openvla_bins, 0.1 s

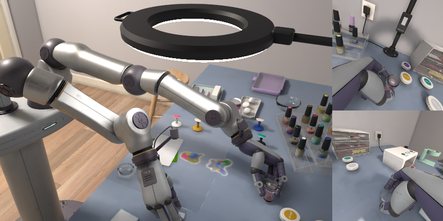R 29 258 753, 43 76 49, 3 53 -85, 36, tips 17 27 137, 25 80 138, 6 80 138, -11 28 71. L 280 220 813, -5 94 -35, -99 -10 -12, 3, tips 16 -31 136, 24 -69 138, 6 -32 79, -11 -28 70. Camera 641, 0 -85 -53

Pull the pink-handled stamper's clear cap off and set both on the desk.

128 128 128 128 128 128 93 128 127 128 128 129 128 128 129 128 128 128 128 128 128 128 128 128 128 10 128 129 128 128 126 128 128 128 128 128 128 128
